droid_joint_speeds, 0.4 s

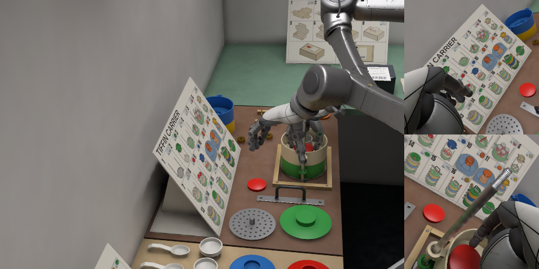R joints 89 30 -99 121 46 -88 127, 560 36 105, 1 0 -100, 99 -16 1, 35, tips 12 13 134, 16 82 136, 7 47 78, -11 44 69. L joints 73 87 -68 126 76 -53 40, 606 296 262, 0 0 -100, -91 42 0, 104, tips 9 10 133, 25 -112 135, 6 -113 135, -11 -113 131. Torso joints 699. Base. Camera 539 1319 950, 21 -82 -53, -98 -20 -7

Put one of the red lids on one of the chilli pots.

[-0.01, -0.01, -0.01, -0.01, -0.02, 0.00, 0.00, 0.68, 0.000, 0.000, 0.000, -0.001, 0.003, 0.001, 0.000, 0.000, 0.000, 0.000, 0.000, 0.000, 0.00, 0.00, 0.00, 0.00, 0.00, 0.00, 0.00, 0.00, 0.000, 0.000, 0.000, 0.000, 0.000, 0.000, 0.000, 0.000, 0.000, 0.000, 0.000, 0.000, 0.000, 0.000, 0.000, 0.000]
